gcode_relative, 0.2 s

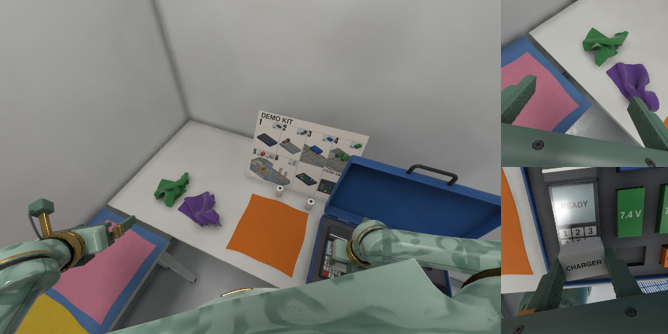R 177 -310 107, 1 -1 -100, -46 -89 0, 47. L 353 298 278, 67 0 -74, -1 -100 -1, 110. Base. Head -12 52. Camera 95 -15 748, 61 -12 -78, -20 -98 0

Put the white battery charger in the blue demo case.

T1 G91 G1 X-34.1 Y-17.3 Z-2.6 A0.1 B0.3 C-3.1 S43.3
